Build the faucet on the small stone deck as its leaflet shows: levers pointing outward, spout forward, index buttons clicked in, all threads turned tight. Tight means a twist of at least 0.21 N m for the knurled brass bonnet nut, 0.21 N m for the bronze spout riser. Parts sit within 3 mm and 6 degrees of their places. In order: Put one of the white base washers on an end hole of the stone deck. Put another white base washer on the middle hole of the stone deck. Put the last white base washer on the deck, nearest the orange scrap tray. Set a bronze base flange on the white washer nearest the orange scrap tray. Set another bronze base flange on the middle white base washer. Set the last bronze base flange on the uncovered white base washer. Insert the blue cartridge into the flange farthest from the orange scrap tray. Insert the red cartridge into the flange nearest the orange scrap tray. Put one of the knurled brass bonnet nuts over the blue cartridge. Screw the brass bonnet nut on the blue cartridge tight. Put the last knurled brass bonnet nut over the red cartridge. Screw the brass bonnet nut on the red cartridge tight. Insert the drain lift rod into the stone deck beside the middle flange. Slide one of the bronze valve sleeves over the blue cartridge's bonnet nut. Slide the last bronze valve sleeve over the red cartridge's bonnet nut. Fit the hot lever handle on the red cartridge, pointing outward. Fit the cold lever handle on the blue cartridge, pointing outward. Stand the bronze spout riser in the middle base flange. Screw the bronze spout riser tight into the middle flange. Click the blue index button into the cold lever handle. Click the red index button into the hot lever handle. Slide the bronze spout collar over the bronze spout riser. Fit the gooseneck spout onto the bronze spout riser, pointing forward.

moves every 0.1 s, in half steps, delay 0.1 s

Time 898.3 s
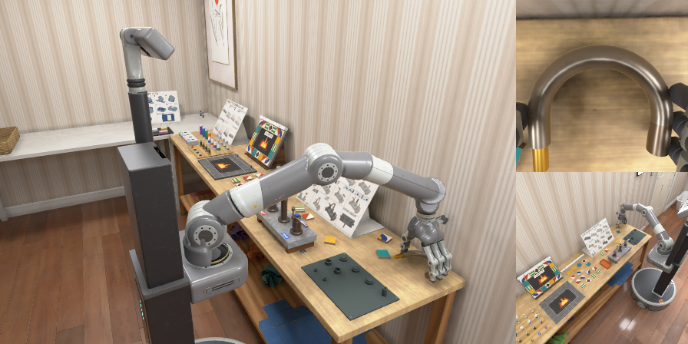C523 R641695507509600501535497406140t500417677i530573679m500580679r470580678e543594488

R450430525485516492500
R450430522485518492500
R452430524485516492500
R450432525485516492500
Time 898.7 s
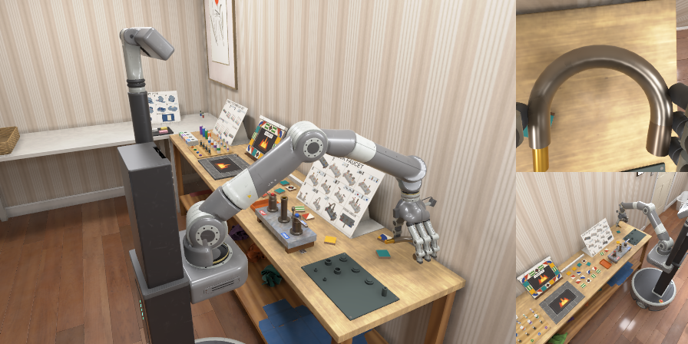C523 R631680511514598489523486404140t500417677i530573679m500579679r470580678e532578495

R450432525485516492500
R452432524485516492500
R450430525485516492500
R450432525487516491500
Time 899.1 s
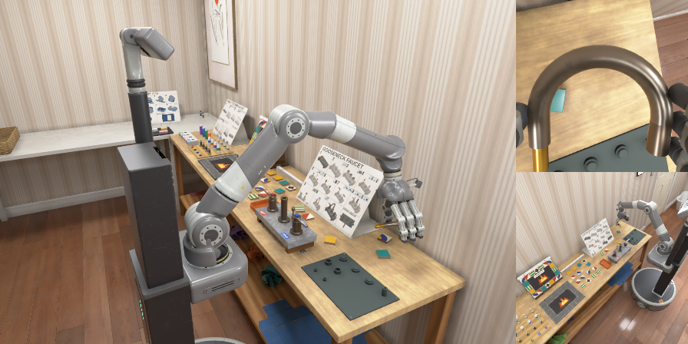C523 R621665517519595477510475404140t500417677i530573679m500579679r470580678e519568502

R447434525485516489500
R445438525484518488500
R441444530484518485500
R436452531482520484500e451478518
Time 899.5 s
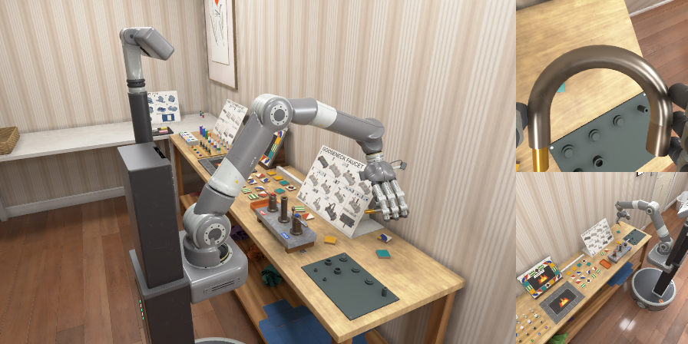C523 R609651522523591465495465406140t500416676i530573679m500579679r470580678e506561507

R431462534482522481500
R427472536481522480500
R422484538482520478500
R421492539481520477500
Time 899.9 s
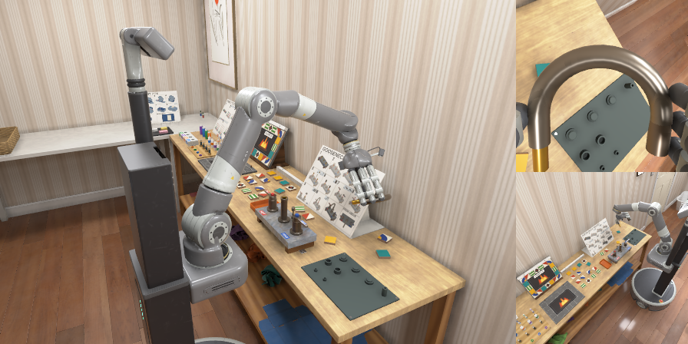C523 R594642529529581450475456414140t500416676i530573679m500579679r470580678e495556512

R421498539482522475500
R423502540480520474500
R421502539480518474500
R420504538482518473500
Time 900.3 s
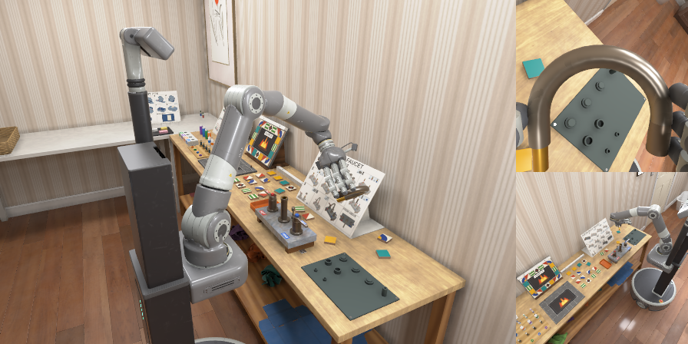C523 R577641537534568435453452426140t500416676i530573679m500579679r470580678e487556519

R421502536483518471500
R421504536483516471500
R421504539483514471500
R421504539482512470500
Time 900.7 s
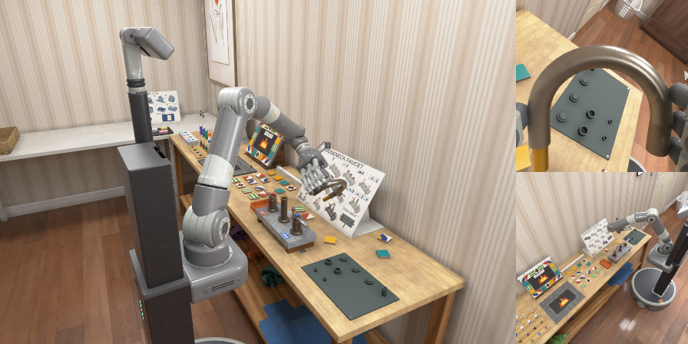C523 R559641545538551423434456439140t500416676i530573679m500579679r470580678e481559529

R422502538483512468500
R421502536486512468500
R422504535486510468500
R422504535483508468500
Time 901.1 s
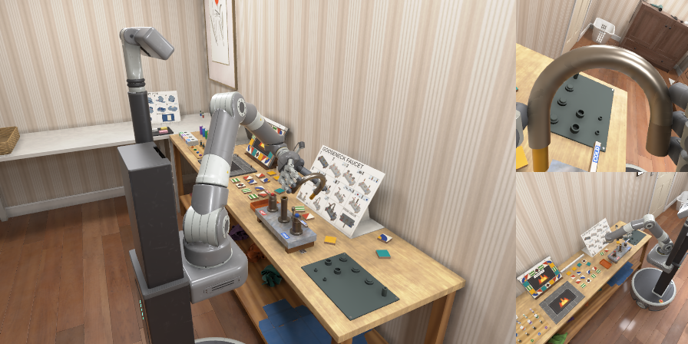C523 R542642553541531414420468450140t500416676i530573679m500579679r470580678e472566540

R424504536483506468500
R424504536484506467500
R422506535484504467500
R424510533484502467500
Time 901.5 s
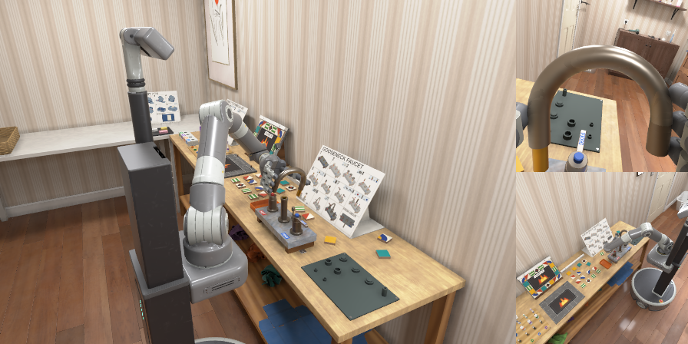C523 R524642561542511410411484457140t500416676i530573679m500579679r470580678e460576552

R436516528486502471500
R454518521489500479500e432566533
R475512510494500489500e457542518
Re483514506
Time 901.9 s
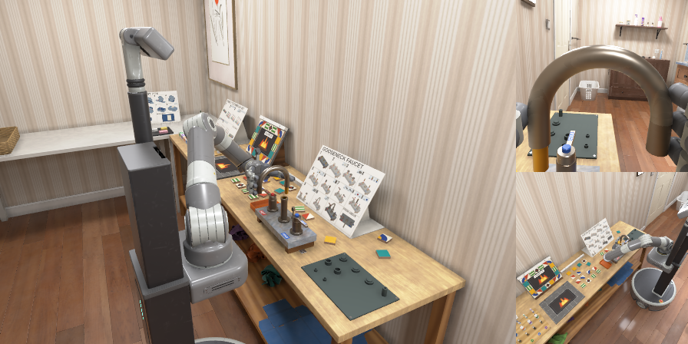C523 R510645567542493409409499458140t500416676i530573679m500579679r470580678e444590561

hold
hold
R499506499497500500500
R497514497496500499500e490518508
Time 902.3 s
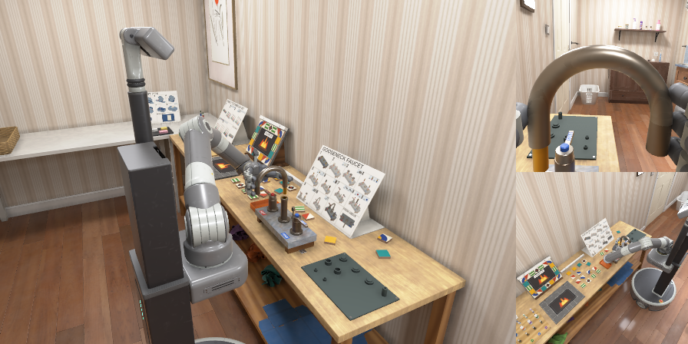C523 R509645568541491409409500459140t500416676i530573679m500579679r470580678e441592562

R497518500e489520509
R500518500e493516507
R501518499e495514506
R500514500e496512504
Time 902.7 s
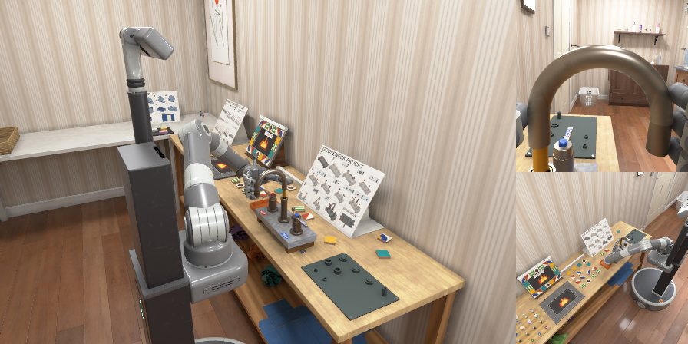C523 R509649568541489409409500459140t500416676i530573679m500579679r470580678e440596564

R497508500e496506502
Rt500529504r500480504
R501498499
hold
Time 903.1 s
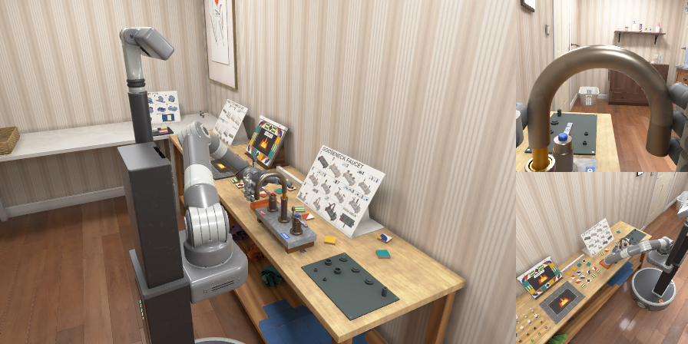C523 R509651568541489410409500459140t500416676i530573679m500579679r470580678e439598565

R501502499
R500516500e495514506
R500528500e488528510
R500530500e489528509
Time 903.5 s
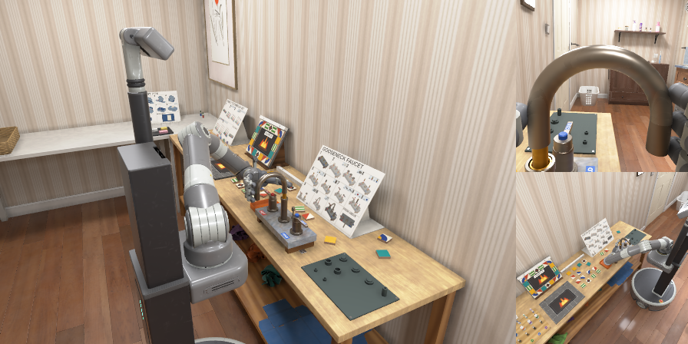C523 R509653568541490409409500459140t500416676i530572679m500579679r470580678e439599565

R500524497e493520507
R501512499
R500502500
hold
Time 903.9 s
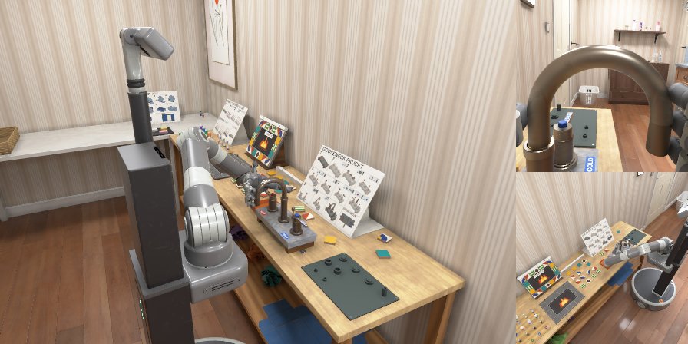C523 R509658568541489410409500459140t500416676i530572679m500579679r470580678e437603567

hold
Rt500522504i500488502m500490502r500485503
Rt500507502i500496501m500497501r500495501
Rt500499500i500501500m500501500r500501500
Rt500498500i500502500m500502500r500502500
Rt500497500i500503500m500503500r500503500
Rt500496500i500504500m500504500r500504500
Rt500493500i500511501m500507500r500508501
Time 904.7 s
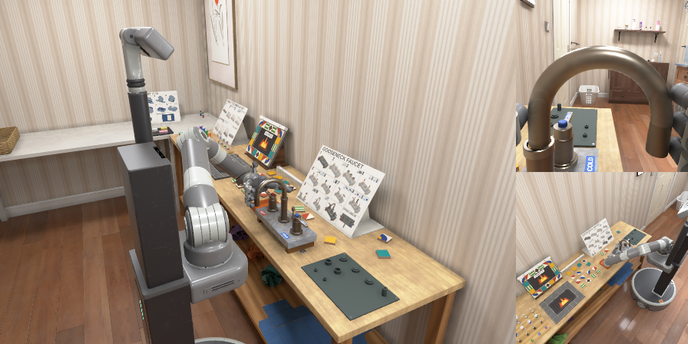C523 R509658568541489409409500459146t500413676i530575679m500582679r470583678e437603567

Rm500506500
Rt500497500i500510499m500504499r500504500
Ri500505499
Rt500501500m500501499
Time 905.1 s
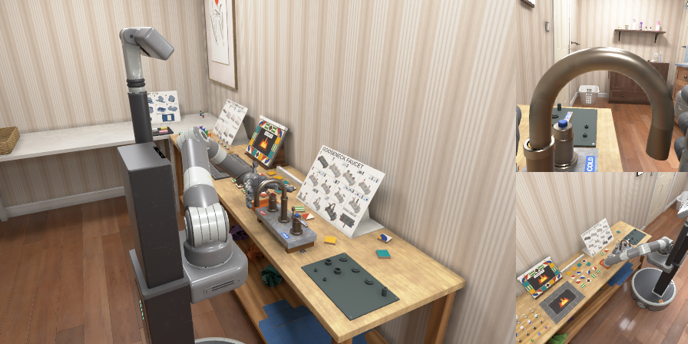C523 R509658568541489410409500459152t500406676i530587679m500589679r470591678e437603567

hold
Ri500501500m500501500
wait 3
R500500503
R492500517
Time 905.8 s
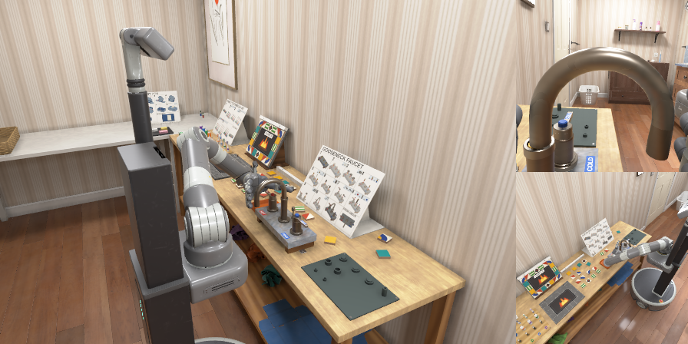C523 R509658568541489410409500459152t500408676i530591678m500591678r470591678e437603567

R483498533e472536507
R479494543501500501500e459550506
R480486546504500501500e459548503
R481464542512500505500e462524495
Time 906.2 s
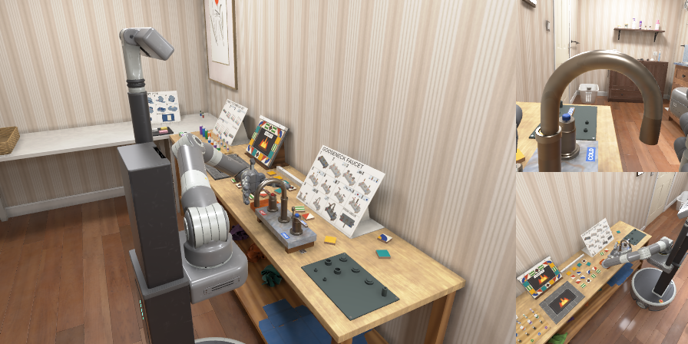C523 R505657576541491409409500459152t500408676i530591678m500591678r470591678e432610568

R482440538519500509500e465498487
R485426532525500512500e482466481
R487422529526500510500e498452482
R490432523522500509500e502460486
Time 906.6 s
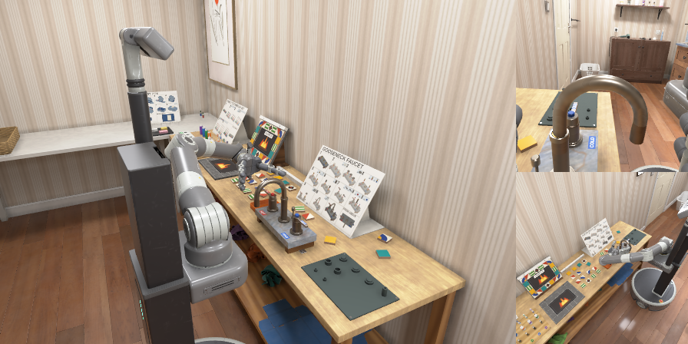C523 R501644584541508409409500459152t500407676i530591678m500591678r470591678e425610566

R492450517517500508500e502472489
R498474509
R501492501501500501500
R500500500
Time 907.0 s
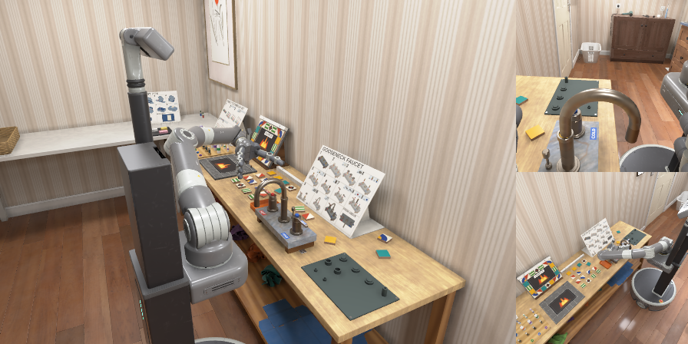C523 R500635587541520411409500459152t500407676i530591678m500591678r470591678e426603563

hold
hold
hold
hold
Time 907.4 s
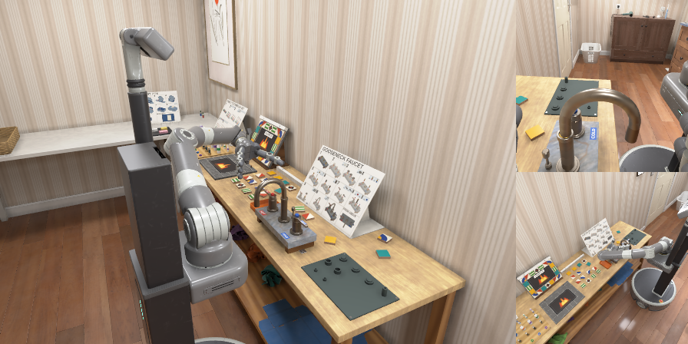C523 R500635587541520411409500459152t500407676i530591678m500591678r470591678e426603563

hold
hold
hold
hold
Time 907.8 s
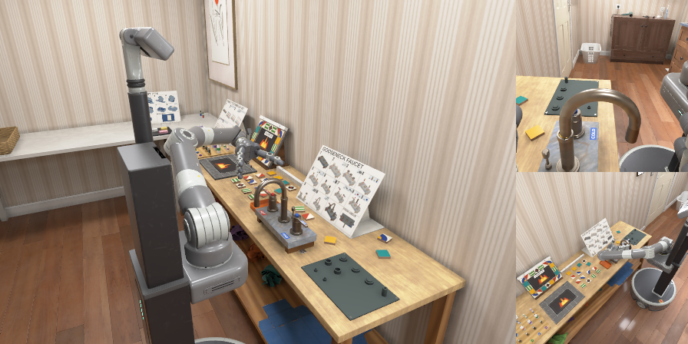C523 R500635587541519411409500459152t500407676i530591678m500591678r470591678e426603563

done
